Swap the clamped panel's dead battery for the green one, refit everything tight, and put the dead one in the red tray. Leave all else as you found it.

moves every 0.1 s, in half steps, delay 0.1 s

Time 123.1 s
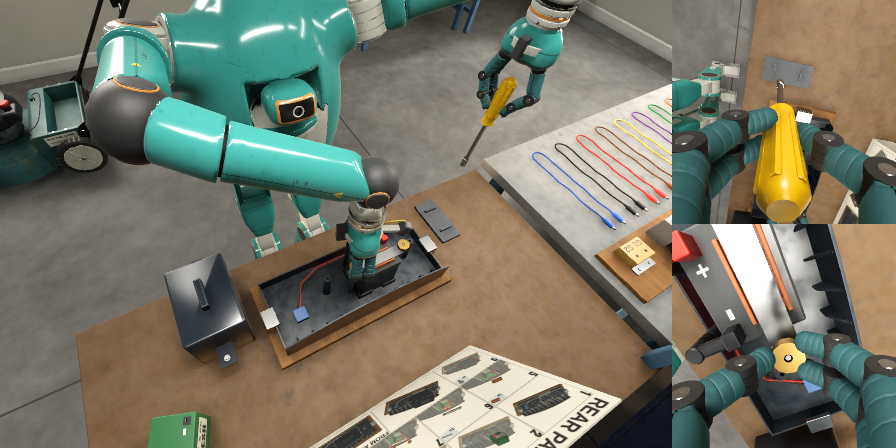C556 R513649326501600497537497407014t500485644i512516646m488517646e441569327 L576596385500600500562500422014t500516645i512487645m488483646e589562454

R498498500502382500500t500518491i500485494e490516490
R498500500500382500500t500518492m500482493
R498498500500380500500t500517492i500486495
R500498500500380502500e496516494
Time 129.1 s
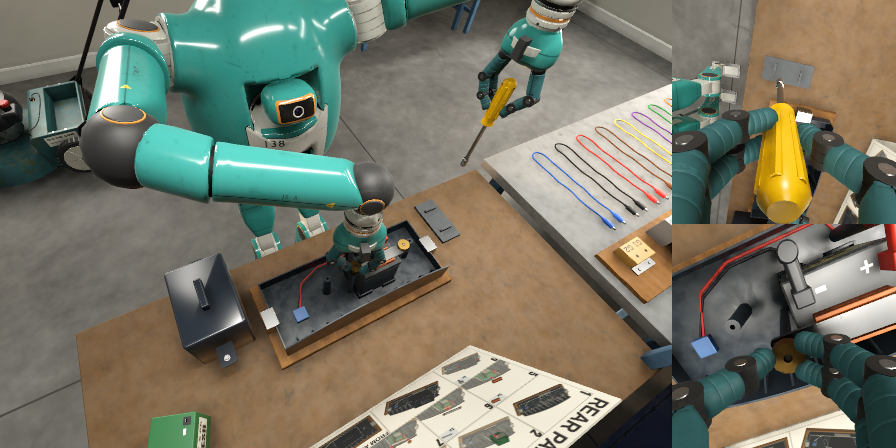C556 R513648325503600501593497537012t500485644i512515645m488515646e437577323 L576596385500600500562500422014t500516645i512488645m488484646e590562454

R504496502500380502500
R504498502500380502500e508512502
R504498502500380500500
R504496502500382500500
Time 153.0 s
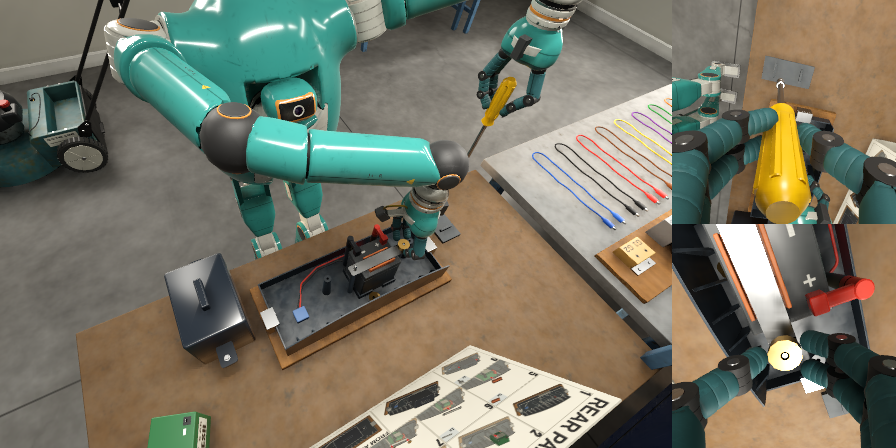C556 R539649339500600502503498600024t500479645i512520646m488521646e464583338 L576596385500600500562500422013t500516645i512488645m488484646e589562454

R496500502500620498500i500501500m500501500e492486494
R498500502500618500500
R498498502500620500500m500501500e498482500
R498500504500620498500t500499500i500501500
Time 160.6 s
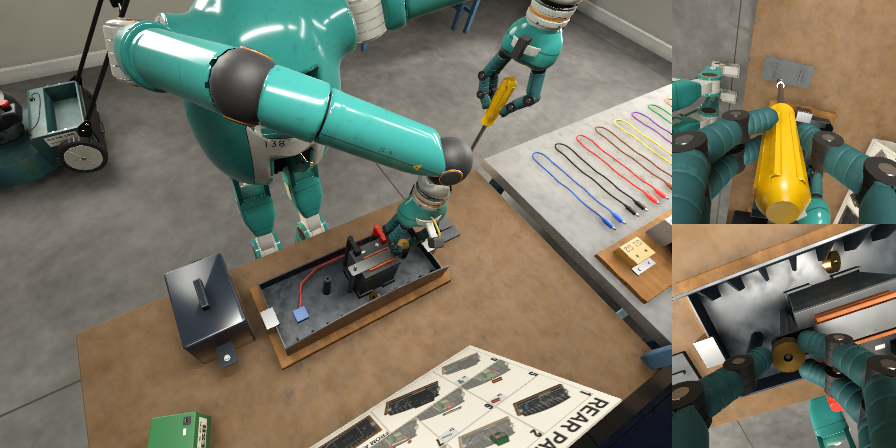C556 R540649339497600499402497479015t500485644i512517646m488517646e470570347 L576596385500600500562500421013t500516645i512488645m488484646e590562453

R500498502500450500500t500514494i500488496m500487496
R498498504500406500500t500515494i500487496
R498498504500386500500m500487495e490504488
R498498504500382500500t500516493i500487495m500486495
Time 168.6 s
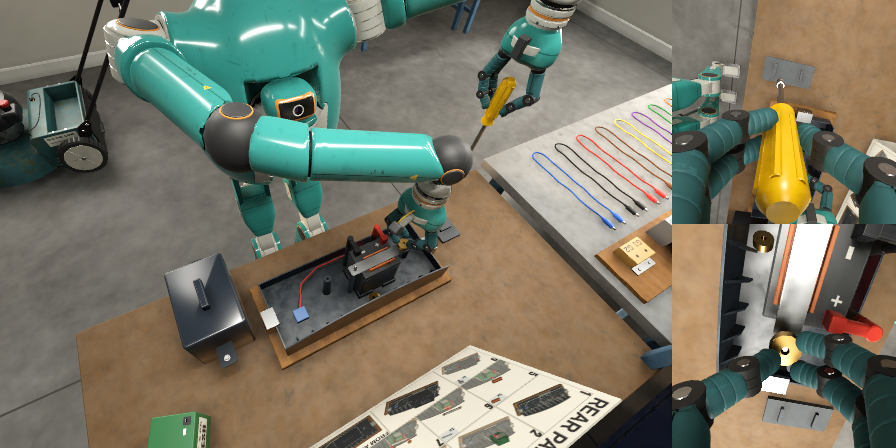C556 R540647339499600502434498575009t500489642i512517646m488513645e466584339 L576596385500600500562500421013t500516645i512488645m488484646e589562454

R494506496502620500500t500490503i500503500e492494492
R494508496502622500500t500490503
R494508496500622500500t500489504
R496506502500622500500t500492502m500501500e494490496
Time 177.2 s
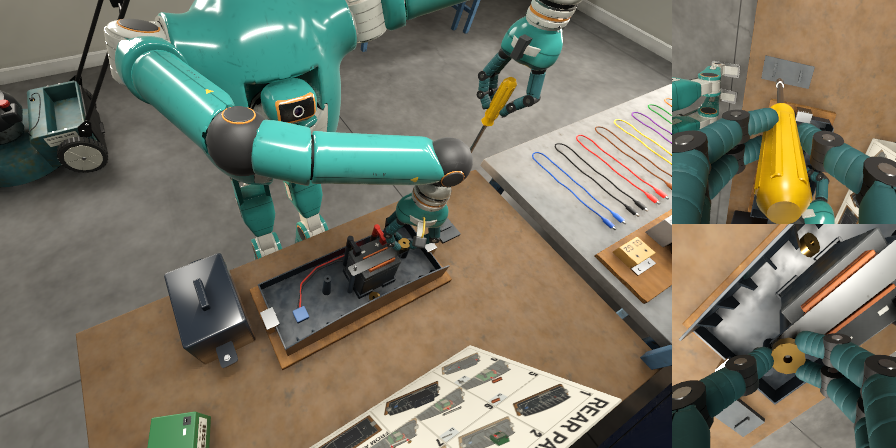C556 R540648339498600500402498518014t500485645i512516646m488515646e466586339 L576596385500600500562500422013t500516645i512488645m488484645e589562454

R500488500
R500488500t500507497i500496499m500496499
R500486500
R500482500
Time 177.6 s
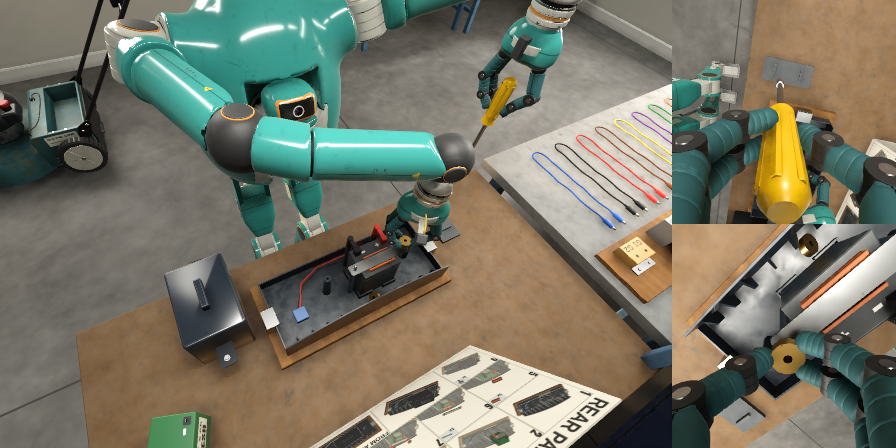C556 R540645339498600501402498518014t500485645i512517646m488516647e466585340 L576596385500600500562500422013t500516645i512488645m488484645e589562454

R500480500m500494498
R500482500
R500490500
hold
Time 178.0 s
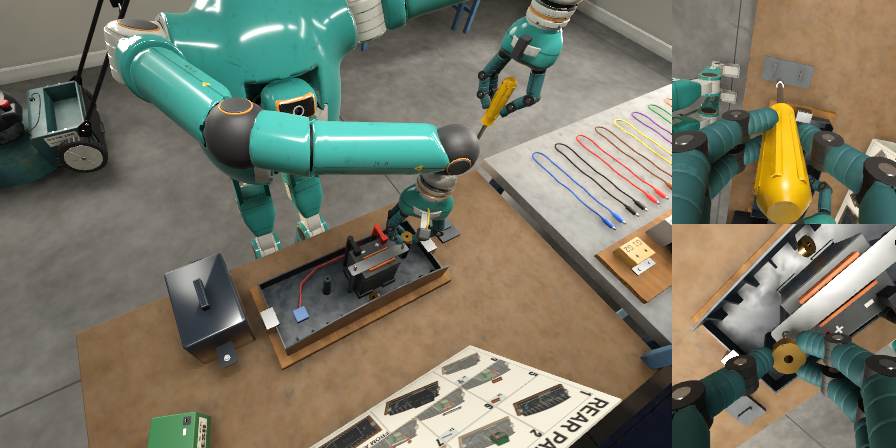C556 R540642339498600501402498518014t500485645i512517646m488516647e466583340 L576596385500600500562500422013t500516645i512488645m488484645e589562454

hold
R472478517500538500500e474474481
R445458533500576500500e447456463
R427466542500590500500t500508497i500494498e435460459
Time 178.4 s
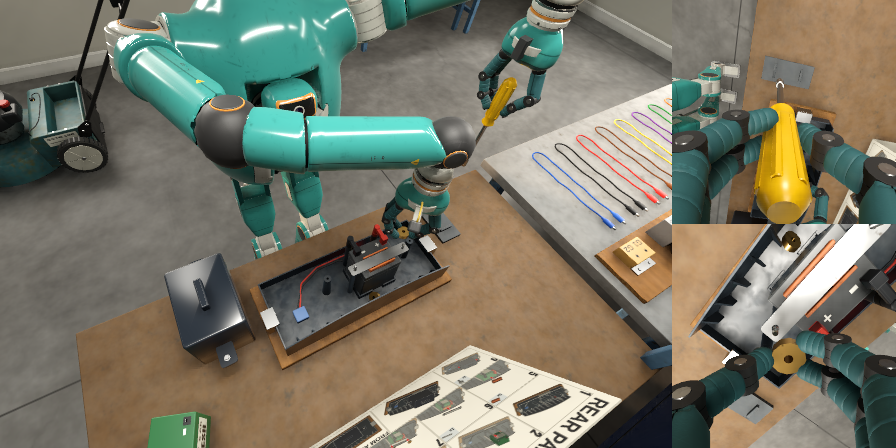C556 R536639341498600501407498536014t500485645i512517646m488516647e464581338 L576596385500600500562500422013t500516645i512488645m488484645e590562453

R421490548502590500500t500509497i500493498m500493498e435474461
R423514548502594500500t500510496i500492498m500492497e439482465
R425538548502598502500e445494471
R431558541502598502500e458506477
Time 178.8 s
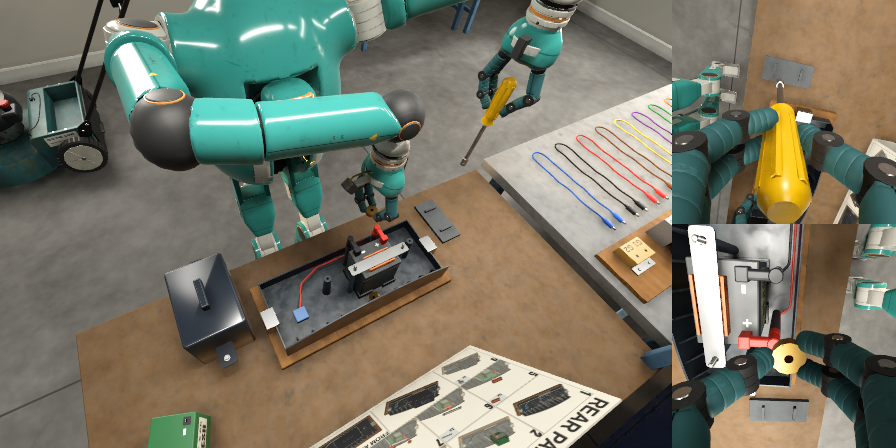C556 R518640353499600502460498592014t500485645i512516647m488516647e447574328 L576596385500600500562500422013t500516645i512488645m488484645e589562454

R443574535502598500500t500509496i500493497m500493497e470514483
R457590527502600500500t500508497i500494498
R468594521502600500500m500494498
R478596514500598500500i500493498m500493498
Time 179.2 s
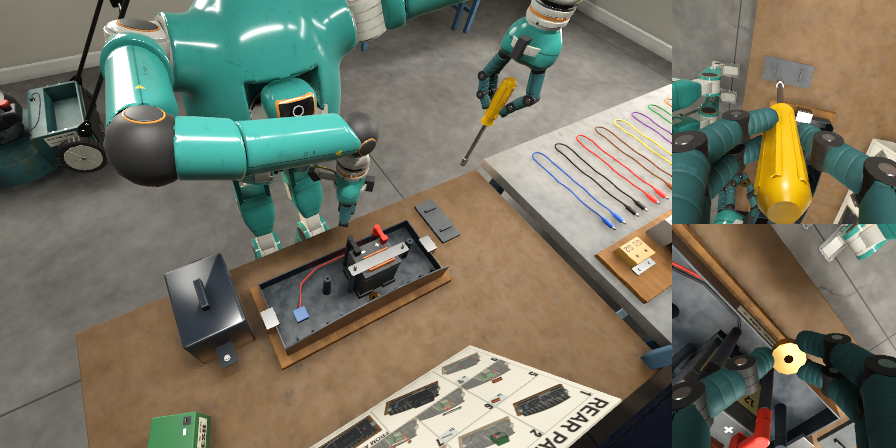C556 R508658359501600502533498594014t500485645i512517647m488516646e443579325 L576596385500600500562500422013t500516645i512488645m488484645e589562454

R486596510500596500500t500509496m500492497e510544498
R490586506502586500500e512544500
R494576504502572500500
R496558502500546500500i500492497
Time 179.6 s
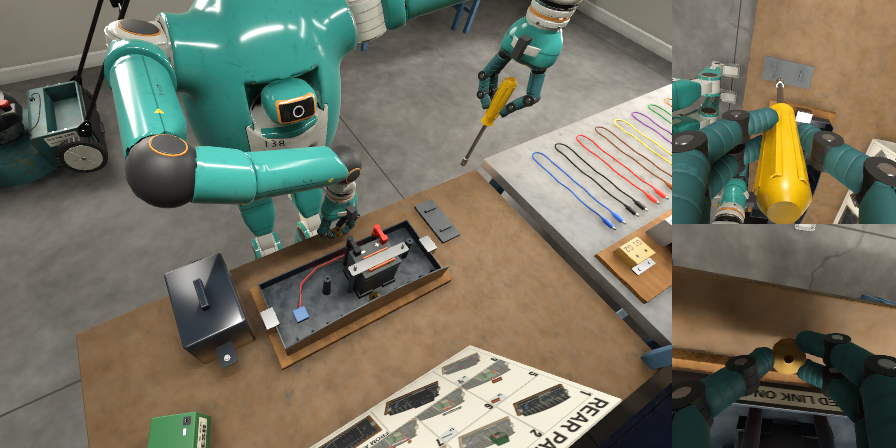C556 R505678360502600502583497556014t500485645i512517647m488516646e445590325 L576596385500600500562500422013t500516645i512488645m488484645e590562453

R498536502500520500500
R500518500t500504499i500497499m500497499
Rt500499500i500501500m500501500
Rt500498500i500502500m500502500
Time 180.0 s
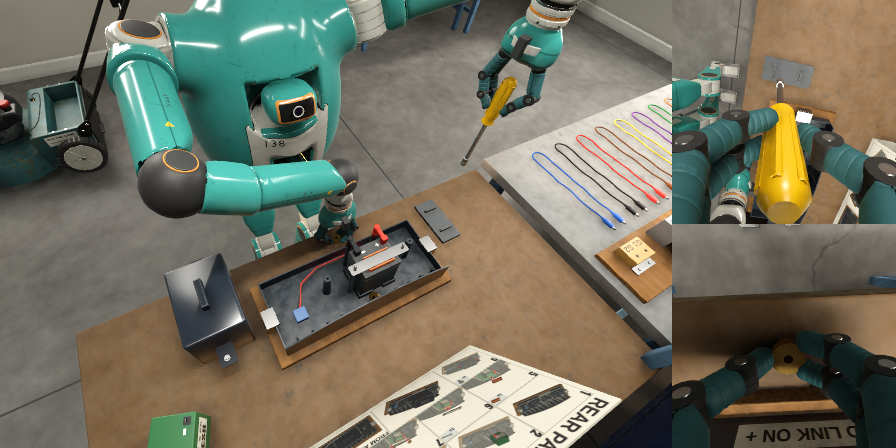C556 R505683360502600501588498548015t500484645i512517647m488516646e445593325 L576596385500600500562500422013t500516645i512488645m488484645e589562454

Rt500497500i500503500m500503500
Rt500497500i500504500m500504500
Rt500493500i500508500m500508500
Rt500493500i500506500m500506500
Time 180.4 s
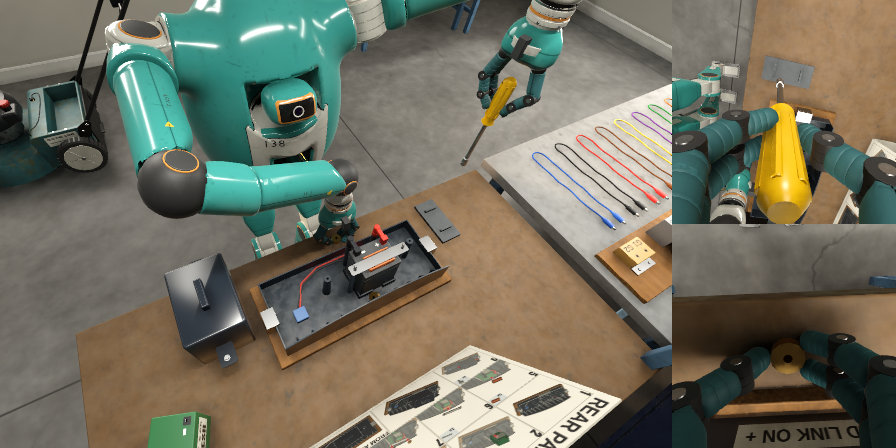C556 R505683360502600501588497548024t500480645i512521647m488521647e445593325 L576596385500600500562500422013t500516645i512488645m488484645e590562454

hold
Rt500497500i500501500
hold
hold
R500488500
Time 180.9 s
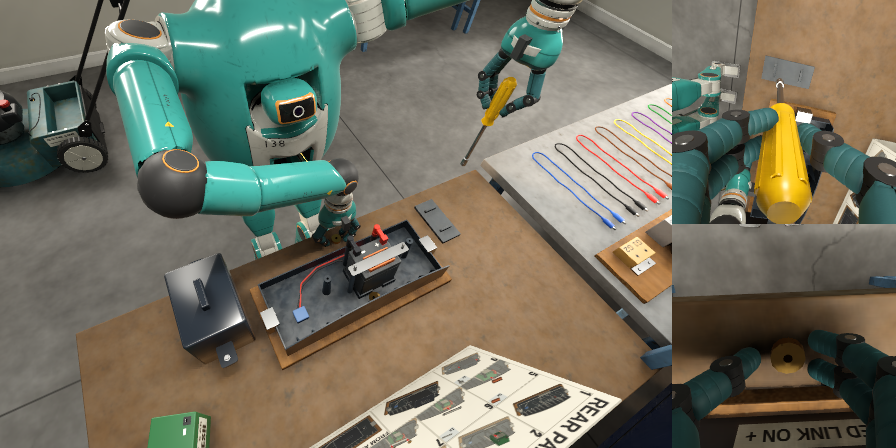C556 R505683360502600501588497548033t500474645i512525647m488525647e445593325 L576596385500600500562500422013t500516645i512488645m488484645e590562454

R500476500
R500470500
R500466500500496500500t500495500i500504500m500505500
R502446498500476500500t500494500i500506500m500506500
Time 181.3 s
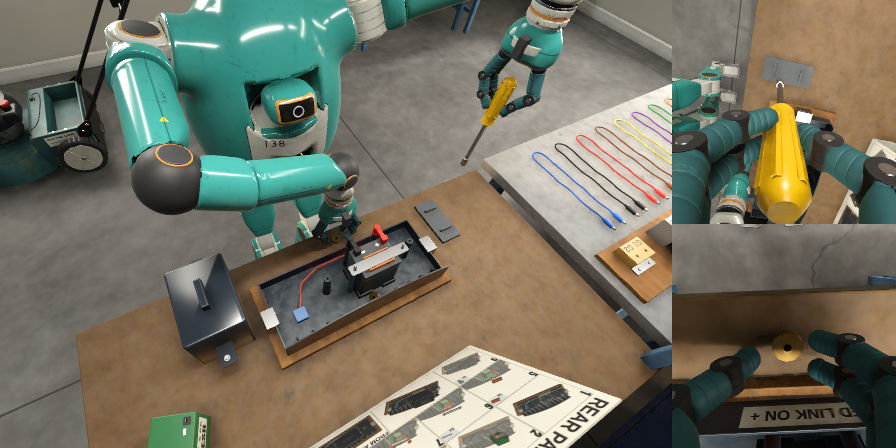C556 R505678360502600501587497548033t500474645i512525647m488525647e445591325 L576596385500600500562500421013t500516645i512488645m488484645e590562454

R502426496500456500500
R504412494500444500500e488444502
R508408488500438500500e488444504
R514400480500432500500
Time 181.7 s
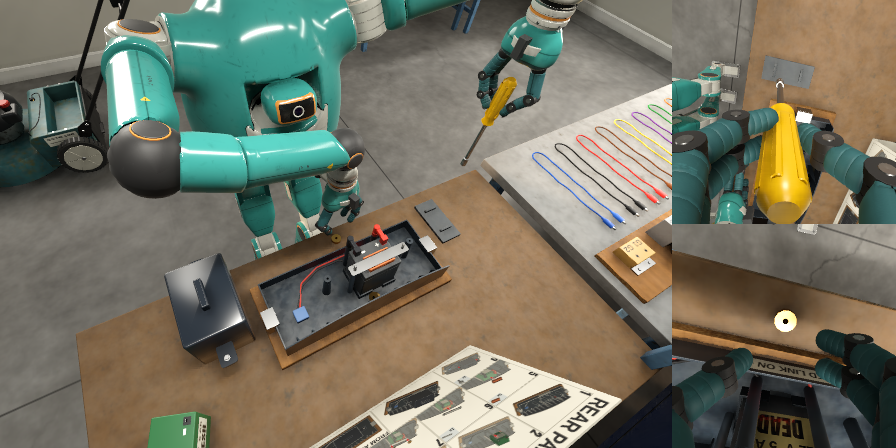C556 R506658359502600502561497579045t500469645i512531647m488531647e441578325 L576596385500600500562500422013t500516645i512488645m488484645e589562454

R517398472500428502500
R527404455498426502500
R537418439498426500500
R546446425500424500500
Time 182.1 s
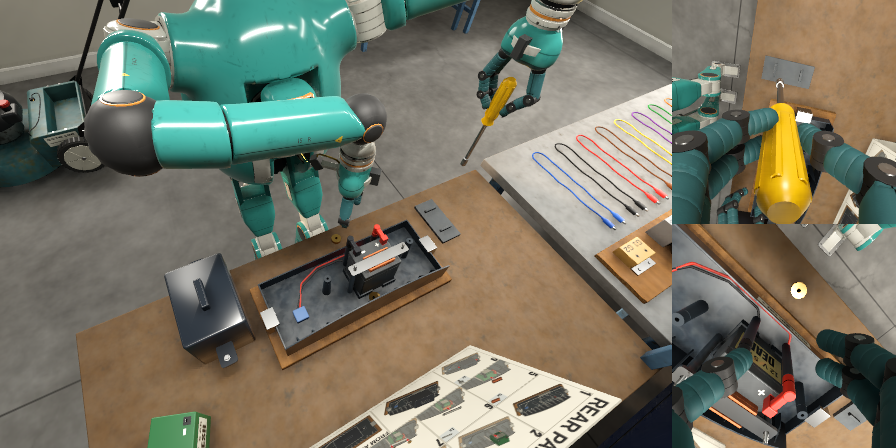C556 R512637349500600502511498599045t500468645i512531647m488531647e440572326 L576596385500600500562500422013t500516645i512488645m488484645e589562454

R552480413500424500500e532514511
R550520417498426500500e538530511
R543544429498434500500e538540509
R523538460498460500500
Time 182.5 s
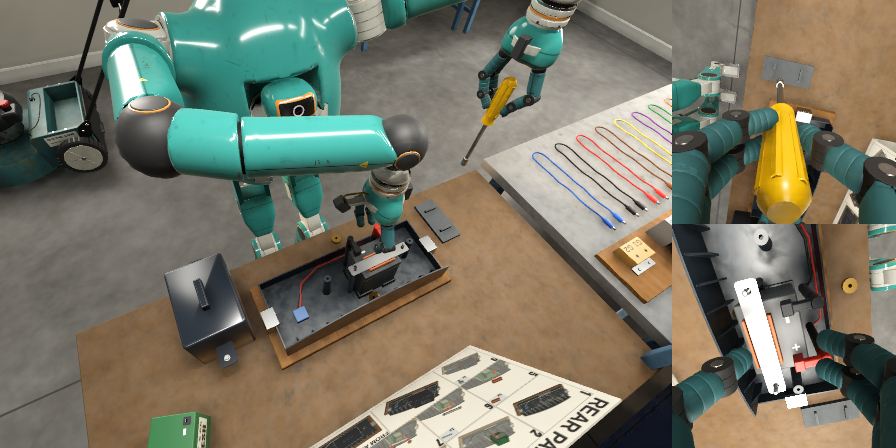C556 R521637334499600503463497593045t500468645i512531647m488531647e446575327 L576596385500600500562500422013t500516645i512488645m488484645e589561454

R508514486
hold
hold
hold
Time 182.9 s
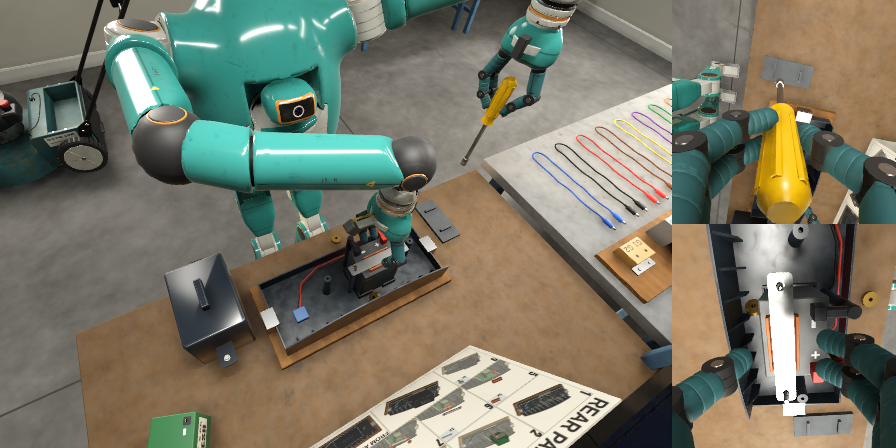C556 R523640330499600502453498588045t500468645i512531647m488531647e449579328 L576596385500600500562500422013t500516645i512488645m488484645e589562454

R500502500500498500500
R506518504i500499500m500499500
R518548510
R520556512
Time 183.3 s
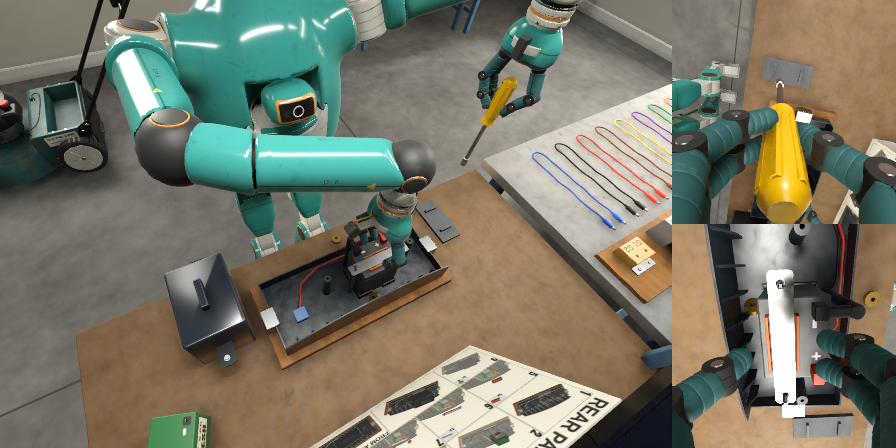C556 R525645331499600502452498588045t500468645i512531647m488530647e451582329 L576596385500600500562500421013t500516645i512488645m488484645e589562454

R510538506
R502520500
R498516500
R500512500t500508500i500495500m500495500
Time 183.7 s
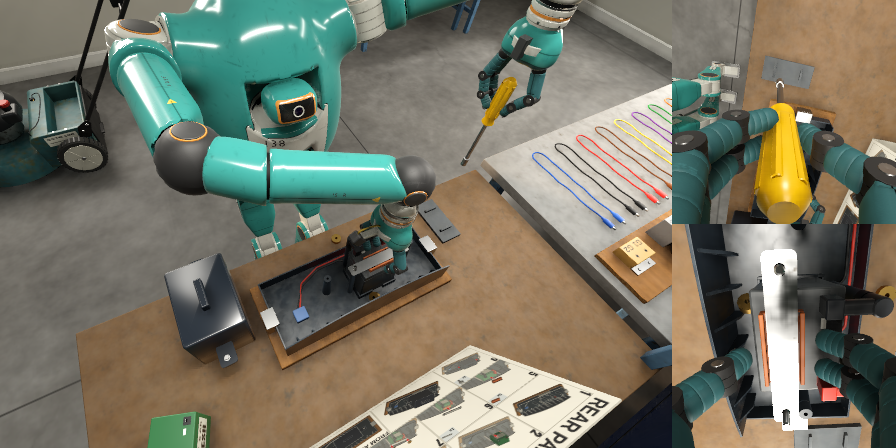C556 R526652332499600502452498588044t500468645i512530647m488530647e452586329 L576596385500600500562500421013t500516645i512488645m488484645e589562454

R500506500t500510500
R500502500t500506500i500495500m500495500
Rt500504500i500495500m500495500
Rt500503500i500495500m500495500
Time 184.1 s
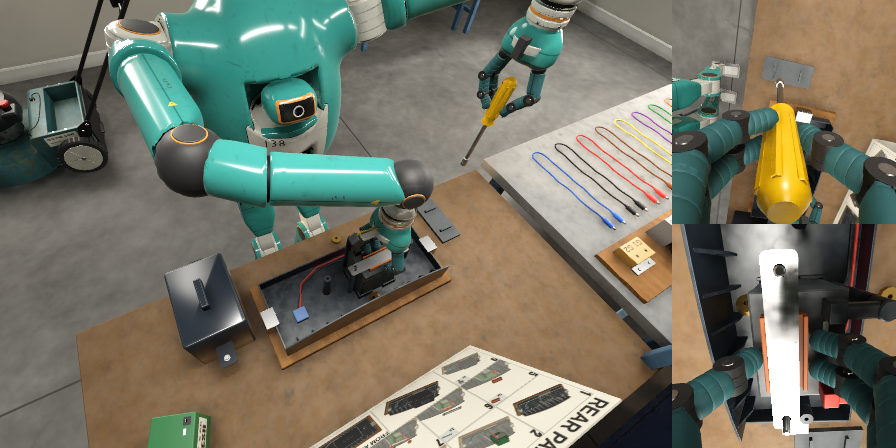C556 R526652332499600502452498588030t500477645i512524647m488524647e452586329 L576596385500600500562500422013t500516645i512488645m488484645e589562454

Rt500501500i500499500m500499500
Rt500504499i500497499m500498499
Rt500508497i500495498m500495498
Rt500509497i500493498m500493498
hold
Rt500509497i500493498m500493498
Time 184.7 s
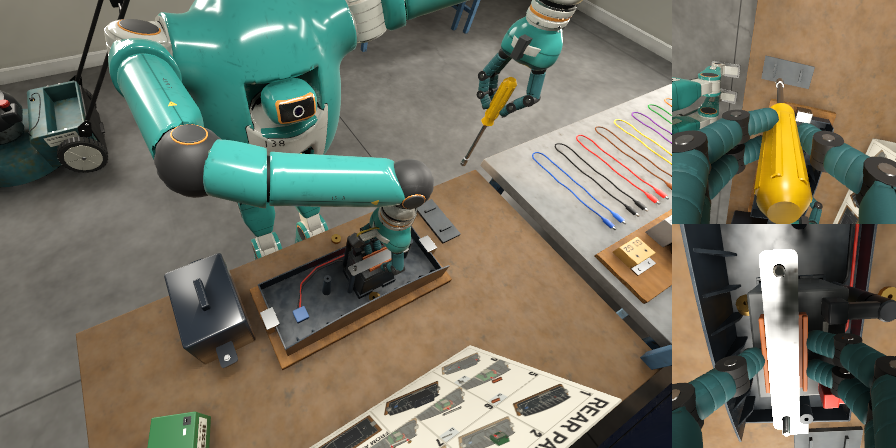C556 R526652332499600502452498588027t500478645i512523646m488523646e452586329 L576596385500600500562500422013t500516645i512488645m488484645e589562454

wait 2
R500490500
R500480500
R500474500
R500476500
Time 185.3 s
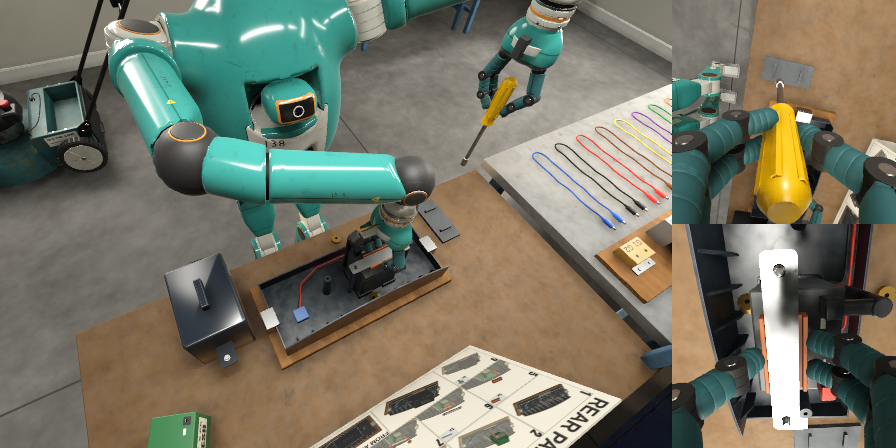C556 R526649332499600502452498588027t500478645i512523646m488523646e452584329 L576596385500600500562500421013t500516645i512488645m488484645e589562454

R500476500e500482502
R500478500e500482502
R500486500
hold
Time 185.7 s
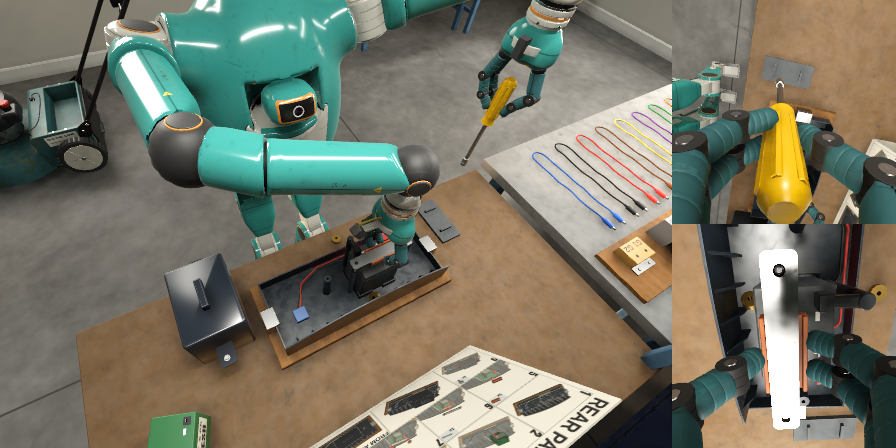C556 R526645332499600502452498588027t500478645i512523646m488523646e452581329 L576596385500600500562500422013t500516645i512488645m488484645e589562454

hold
R500464500
R496432498500502500500 Li500512495
R478428490500508500500
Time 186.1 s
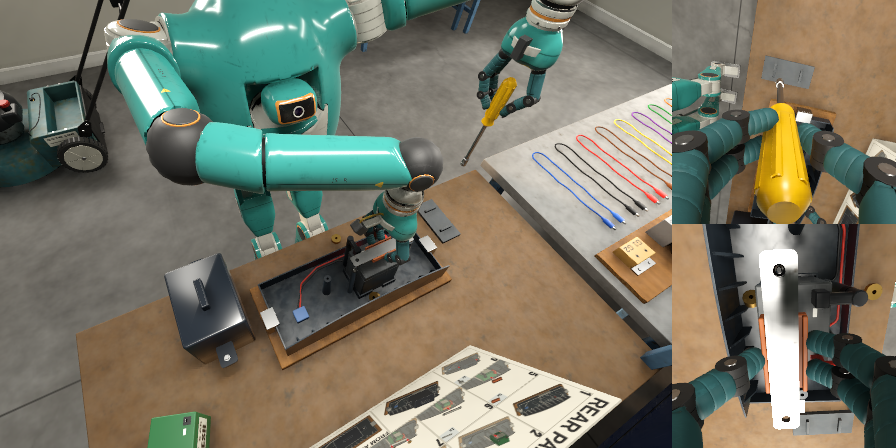C556 R526637332499600502453498588027t500478645i512523646m488523646e451578330 L576596385500600500562500422013t500516645i512488645m488484645e589562454

R454446483500516500500
R429458473500524500500e431468475
R413470468500528500500e415470472
R407478466500530500500e409480474
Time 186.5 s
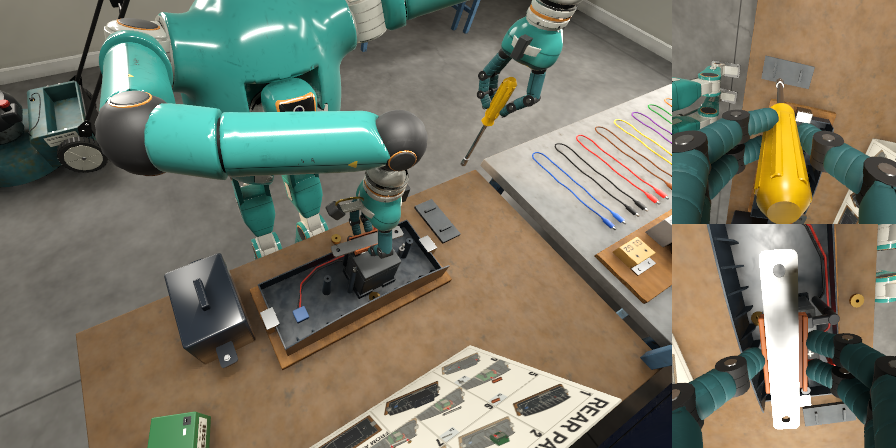C556 R512628326500600501467499595027t500478645i512523646m488523646e437571325 L576596385500600500562500421013t500516645i512488645m488484645e589562454

R405484466502530502500e408488478
R405482464502530502500e408486486
R405490464500530502500e408492492
R405492464500530500500e408494496
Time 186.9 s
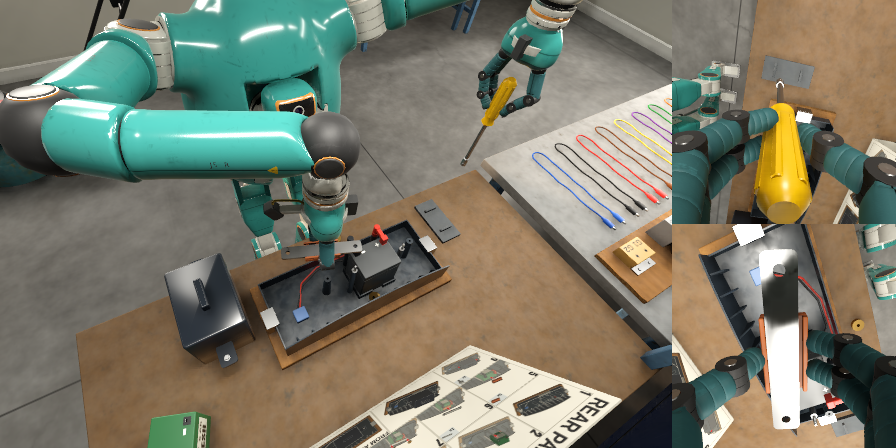C556 R491625319500600501490499600027t500478645i512523646m488523646e416569321 L576596385500600500562500422013t500516645i512488645m488484645e589562454

R405494464500528500500e408496502
R403502464502528502500e412500506
R405500464500530502500e414498514
R405508464500530502500e416504516
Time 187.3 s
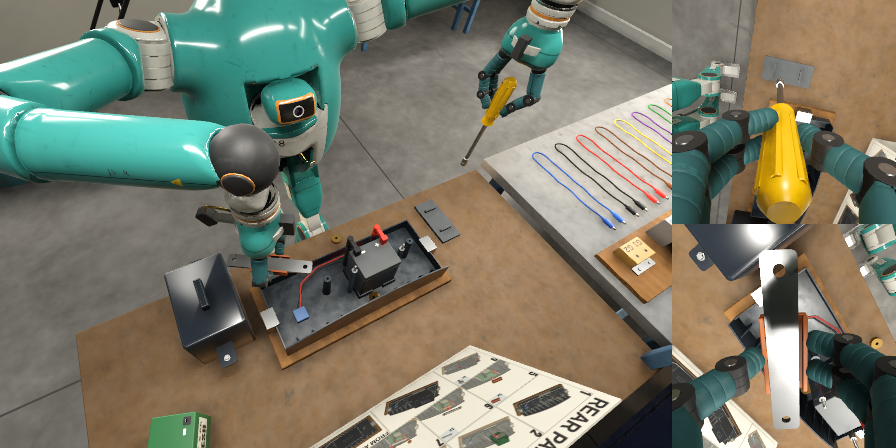C556 R473624312501600502510498600027t500478645i512523646m488523646e401568322 L576596385500600500562500422013t500516645i512488645m488484645e589562454

R405512464500530500500e418504520
R407520466502530500500e420508524
R409522466500530500500e427508528
R409528466500530502500e433508529
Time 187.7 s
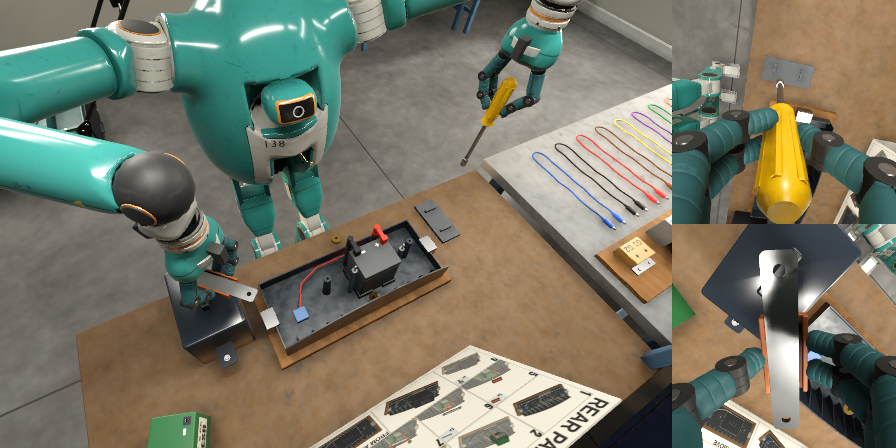C556 R450628303501600501535498594027t500478645i512523646m488523646e378570328 L576596385500600500562500421013t500516645i512488645m488484645e589562454

R411538468500530502500
R417544468500530500500
R419552470500528500500
R425562472500528500500
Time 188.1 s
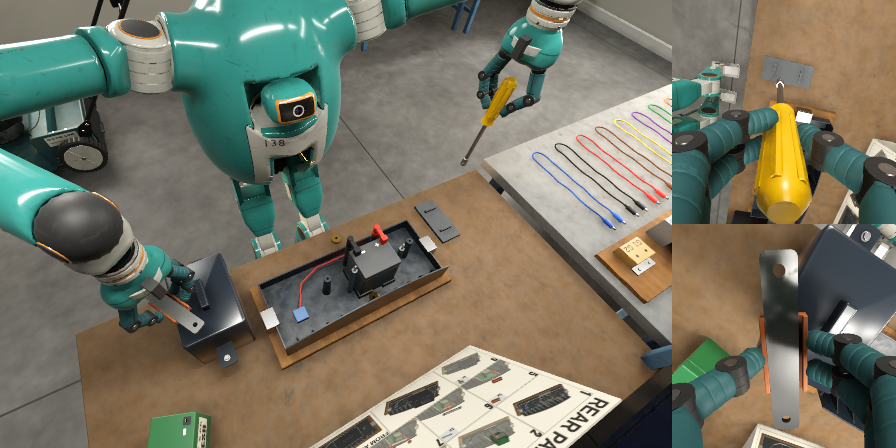C556 R431638296501600502555498584027t500478645i512523646m488523646e366573334 L576596385500600500562500422013t500516645i512488645m488484645e589562454

R433570475498530502500
R442578479498530502500
R452582483500530500500
R462582487500528500500e494516500
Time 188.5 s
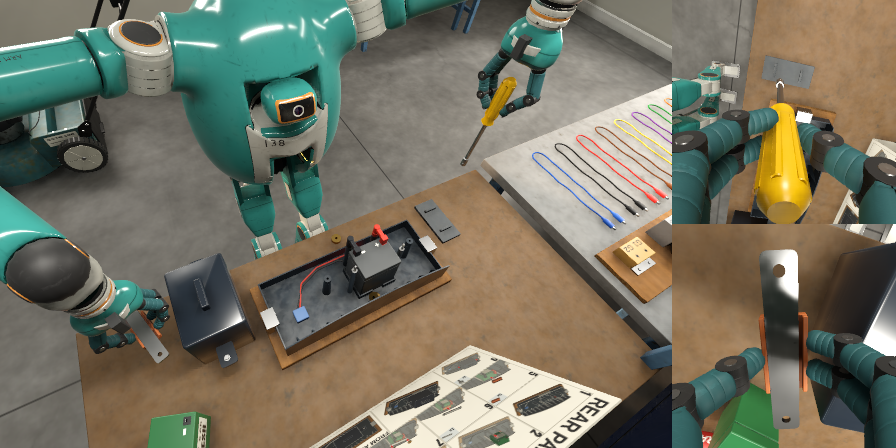C556 R418655291501600502573498569027t500478645i512523646m488523646e361578336 L576596385500600500562500422013t500516645i512488645m488484645e589562454

R474578491500524500500
R484574492498524500500
R486572496498522500500
R490568498500518500500
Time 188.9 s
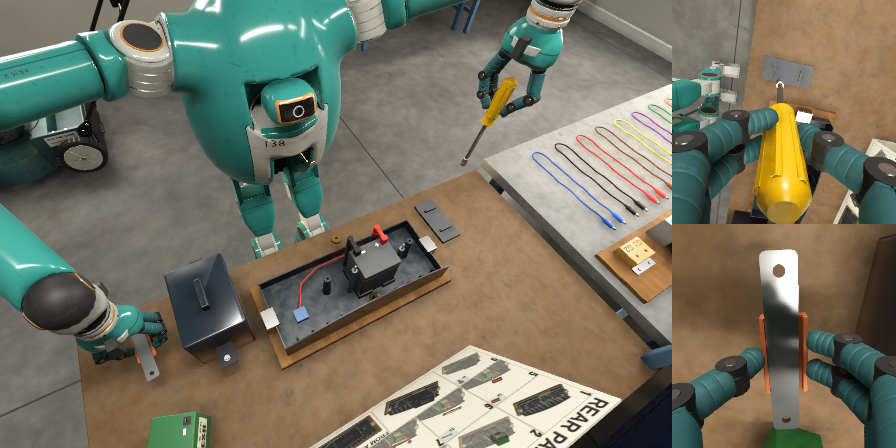C556 R413672289501600501584498554027t500478645i512523646m488523646e362583334 L576596385500600500562500422013t500516645i512488645m488484645e589562454

R492558498500516500500
R496542498
R498528500t500507498i500495499m500495499
R500514500t500502500i500498500m500498500
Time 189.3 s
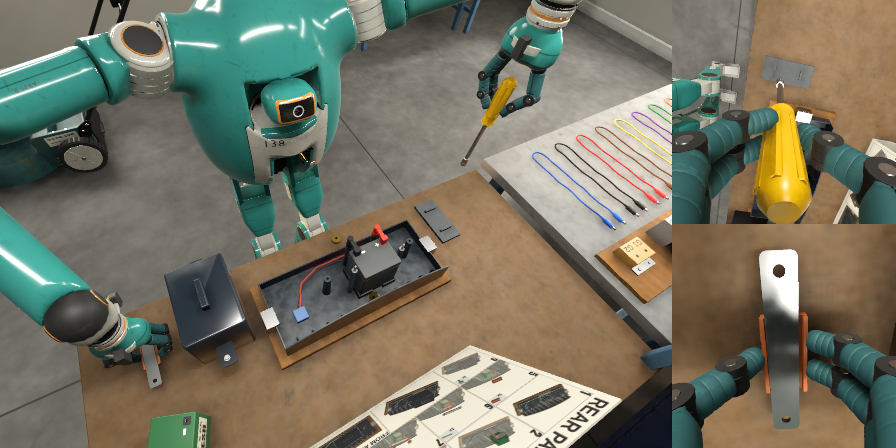C556 R412682289501600501588498548027t500478645i512523646m488523646e364587332 L576596385500600500562500422013t500516645i512488645m488484645e589562454

Rt500499500i500501500m500501500
Rt500498500i500502500m500502500
R500500500t500497500i500503500m500503500
Rt500496500i500504500m500504500
Rt500493500i500505500m500505500
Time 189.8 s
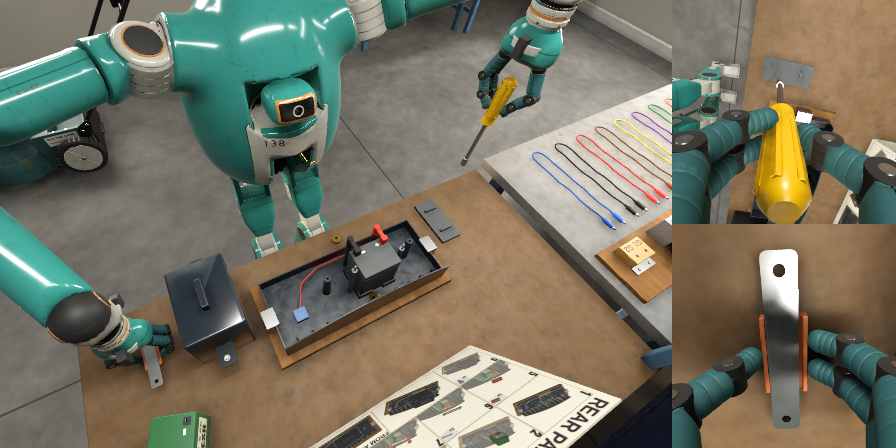C556 R412683289501600501588498548033t500476645i512526647m488525647e364587332 L576596385500600500562500422013t500516645i512488645m488484645e589562454

Rt500492500
Rt500495500
Rt500499500
hold
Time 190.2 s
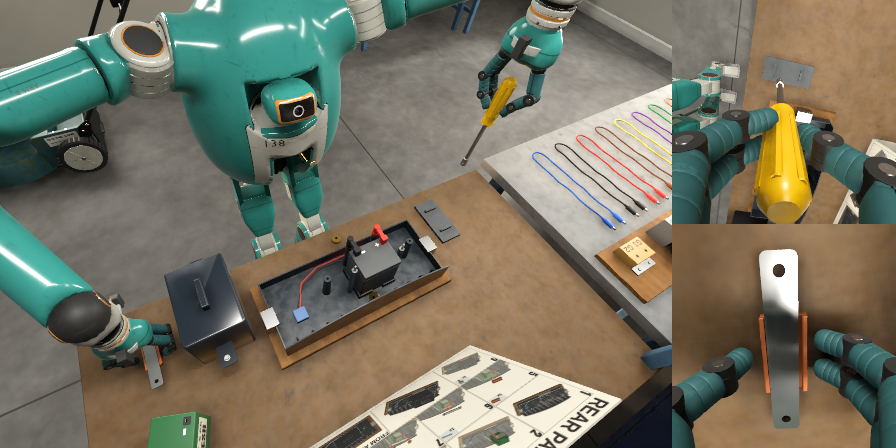C556 R412683289501600501588498548044t500468645i512530647m488530647e364587332 L576596385500600500562500422013t500516645i512488645m488484645e589562454

hold
R500488500
R500474500
R500468500
R500466502t500503500i500495500m500496500
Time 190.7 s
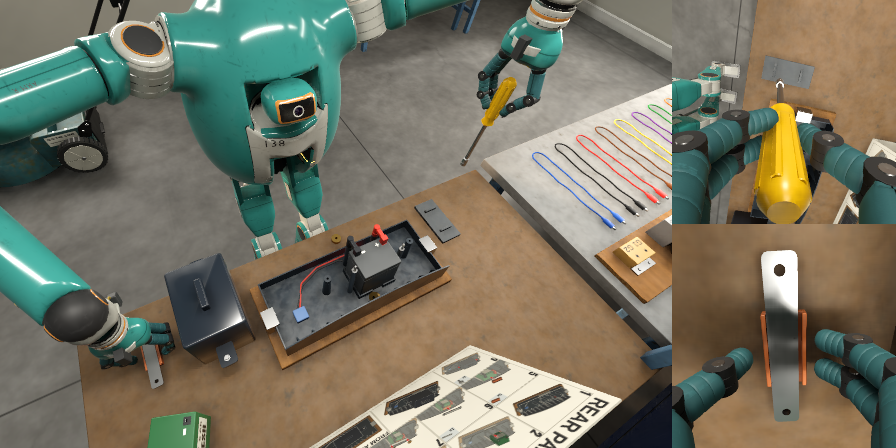C556 R412679289501600501588498548043t500469645i512530647m488530647e363585333 L576596385500600500562500421013t500516645i512488645m488484645e589562454

R506446502500502498500t500504500m500495500
R512422504t500504500i500495500m500495500e490464514
R516410508t500500501i500499500m500499500
R520408512t500503499i500497499m500497499
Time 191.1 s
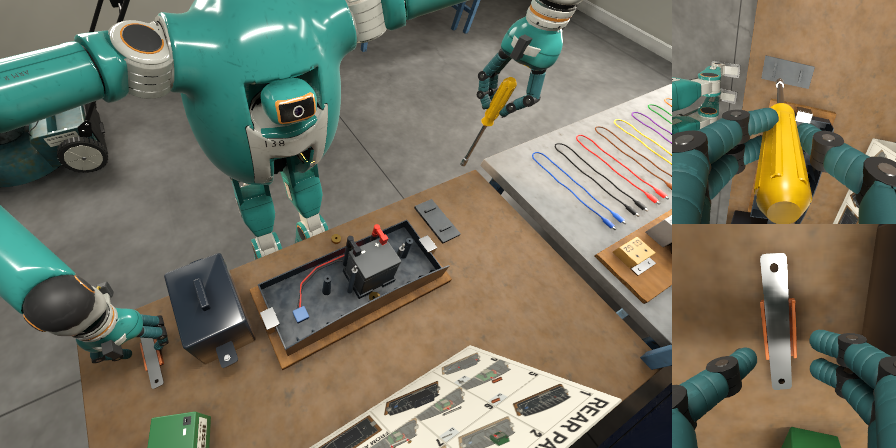C556 R414666289502600500588498548035t500473645i512525647m488525647e360579336 L576596385500600500562500422013t500516645i512488645m488484645e589562453

R534402517502500500500t500502500i500499500m500499500
R550400523t500503499i500497499m500498499
R567406531t500506499i500495499m500496499
R581420540502500498500t500500501i500500501m500500501
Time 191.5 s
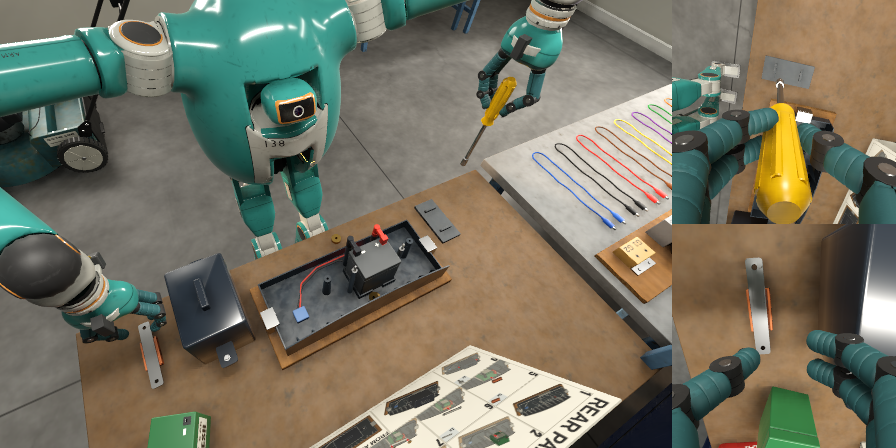C556 R423644294503600501588497548031t500475645i512523646m488524646e362574337 L576596385500600500562500422013t500516645i512488645m488484645e589562454

R595438546t500502500i500499500m500499500e545476475
R601454550t500498501i500503501m500502501
R607468552
R609482552
